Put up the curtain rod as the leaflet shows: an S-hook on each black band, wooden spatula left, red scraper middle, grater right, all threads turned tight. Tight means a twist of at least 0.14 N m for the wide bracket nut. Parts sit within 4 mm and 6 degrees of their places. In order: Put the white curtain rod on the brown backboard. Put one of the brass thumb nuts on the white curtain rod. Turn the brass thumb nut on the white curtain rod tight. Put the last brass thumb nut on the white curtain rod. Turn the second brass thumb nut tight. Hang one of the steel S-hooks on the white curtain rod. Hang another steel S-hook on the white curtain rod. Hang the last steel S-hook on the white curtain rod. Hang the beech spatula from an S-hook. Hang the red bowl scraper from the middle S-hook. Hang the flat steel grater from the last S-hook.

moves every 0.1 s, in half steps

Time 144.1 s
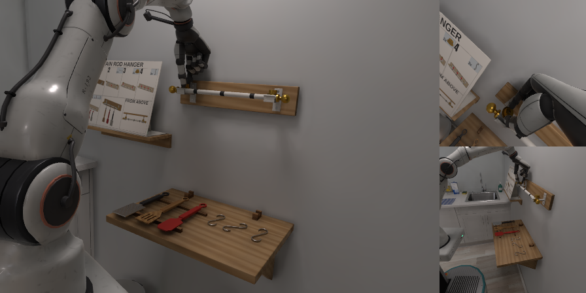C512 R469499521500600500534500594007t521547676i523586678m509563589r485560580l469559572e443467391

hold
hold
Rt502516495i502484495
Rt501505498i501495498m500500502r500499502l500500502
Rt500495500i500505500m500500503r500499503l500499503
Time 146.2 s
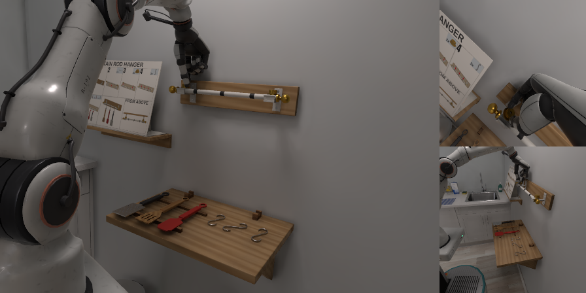C512 R469499521500600500533500594001t511551675i525586678m509562599r486558588l469557580e443467391

Ri498485495
Rt510509497i500488496
Rt509500500i499498499r500500501
Rt509492501i498506500
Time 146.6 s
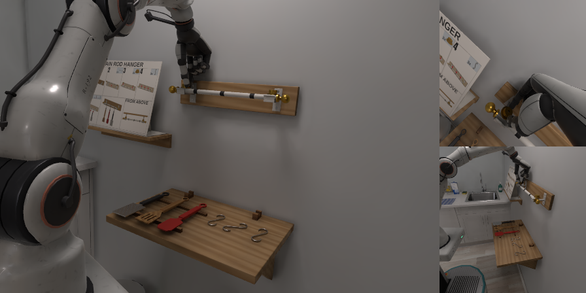C512 R470499521500600500534500594004t515549675i522587678m509562599r486558589l469557580e444467391

hold
hold
Rt500498500i500501500
Ri501501500
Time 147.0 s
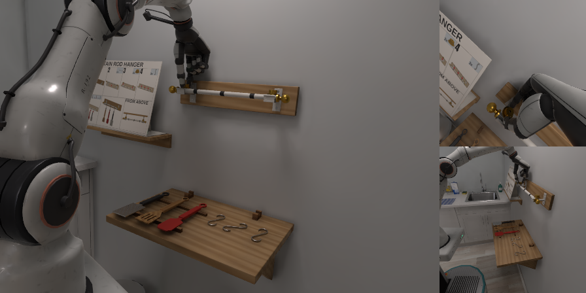C512 R469499521500600500534500594013t522542676i522591678m509562599r486558589l469557580e443467391

Rt500501500i499500500
Rt500500501i499500500m500500503r500500501l500500501
Rt499499501m499500503r500500503l501498504
Rm499500503l501498504
R499492496t499495500i500504500m499500503r500500503l501499503
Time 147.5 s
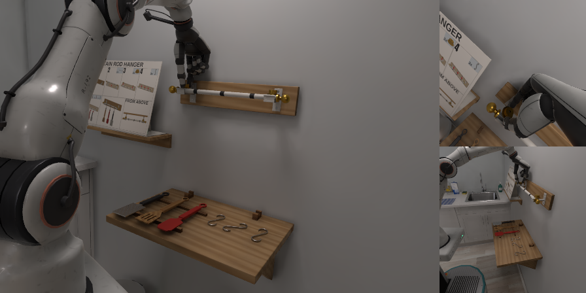C512 R469499521500600500534500594014t522542677i521592678m509562602r486558592l470555583e443467391

R500476494t500491500i500509500m500500503r500499502
R497464490l500500501
R490464480
R481472464
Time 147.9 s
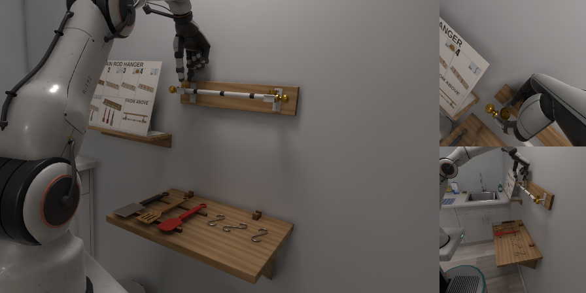C512 R468493519500600500534500594027t521533677i522600678m509562605r486557594l470555585e443467391

R471480443
R463486430
R458488426
R466492440
